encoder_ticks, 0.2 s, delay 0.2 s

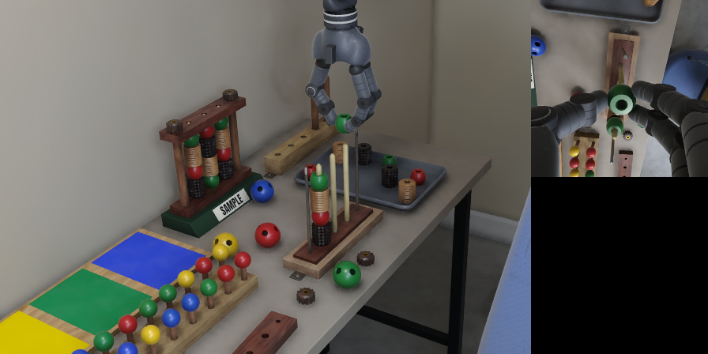R joints 137 31 -118 123 -68 32 -13, 608 -117 253, 1 -1 -100, -98 -20 0, 23, tips 0 -23 176, 15 22 178, -15 21 178. Torso joints 519. Base. Camera -247 945 840, 63 -62 -46, -73 -68 -7
3606,2406,710,3447,1271,2409,1896,23,0,-23,176,15,22,178,-15,21,178,519,0,0,2048

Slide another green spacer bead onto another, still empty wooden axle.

3580,2368,735,3445,1291,2401,1982,8,0,-15,173,15,15,176,-15,15,177,519,0,0,2048
